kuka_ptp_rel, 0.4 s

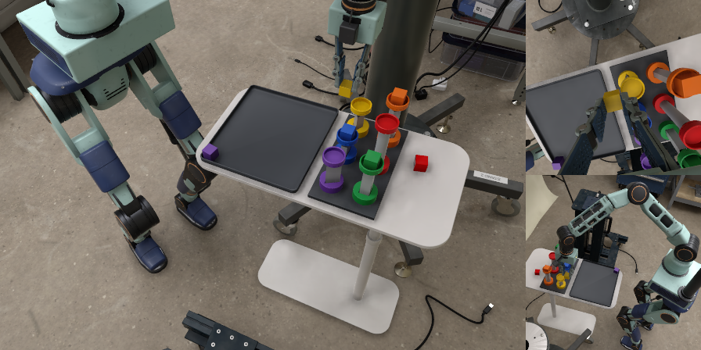R joints -8 54 41 85 -39 57 -48, 499 320 859, -2 0 -100, 95 30 -1, 26. Torso joints 343. Base. Camera 933 -329 1519, -46 40 -79, 71 70 -6

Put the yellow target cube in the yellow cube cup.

PTP_REL {A1 -1.74, A2 4.13, A3 -0.46, A4 -8.70, A5 -0.06, A6 3.74, A7 -4.40}
GRIP(0.0)
